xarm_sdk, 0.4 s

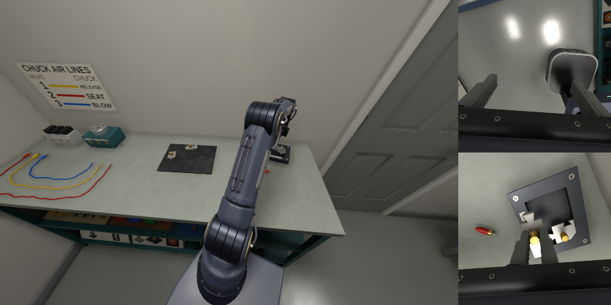R 27 -746 104, 0 0 -100, -18 -98 0, 14. L 354 416 254, 0 0 -100, 0 -100 0, 110. Base. Head -66 45. Camera 4 -76 657, 29 -65 -71, -91 -40 0
right.set_servo_cartesian([26.7, -745.9, 104.5, -179.8, 0.1, -10.6])
right.set_gripper_position(110)
left.set_servo_cartesian([353.5, 415.8, 253.9, 180.0, 0.1, 0.0])
left.set_gripper_position(850)
base.move(0.0, 0.0, 0.0)
head.move(-66.1, 44.8)

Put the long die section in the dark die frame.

right.set_servo_cartesian([3.2, -757.4, 71.9, -179.7, 0.2, -8.1])
right.set_gripper_position(2)
left.set_servo_cartesian([353.4, 415.6, 254.1, 179.9, 0.1, 0.0])
head.move(-66.0, 44.8)
